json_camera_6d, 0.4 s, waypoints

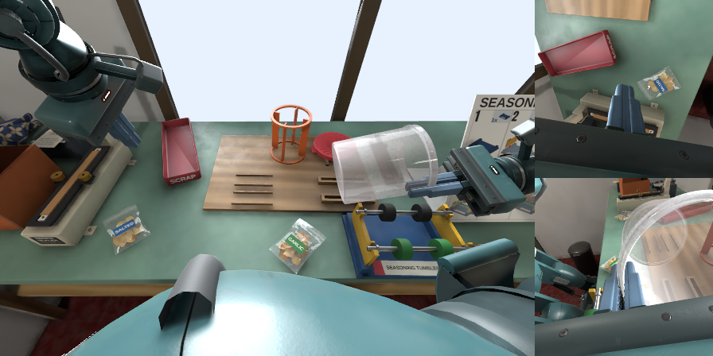R 264 19 379, -96 18 22, -2 -82 58, 4. L -231 -65 359, -9 39 92, -20 90 -40, 0. Base. Head -15 48. Camera 479, 0 -67 -74
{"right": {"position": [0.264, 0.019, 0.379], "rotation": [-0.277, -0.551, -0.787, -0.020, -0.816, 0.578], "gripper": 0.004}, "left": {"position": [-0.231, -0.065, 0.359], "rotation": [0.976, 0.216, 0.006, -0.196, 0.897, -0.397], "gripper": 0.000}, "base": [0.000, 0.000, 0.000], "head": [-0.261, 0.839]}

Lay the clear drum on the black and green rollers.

{"right": {"position": [0.341, 0.065, 0.336], "rotation": [-0.005, -0.646, -0.763, 0.007, -0.763, 0.646], "gripper": 0.000}, "left": {"position": [-0.231, -0.066, 0.359], "rotation": [0.976, 0.216, 0.007, -0.196, 0.897, -0.396], "gripper": 0.000}, "base": [0.000, 0.000, 0.000], "head": [-0.261, 0.839]}
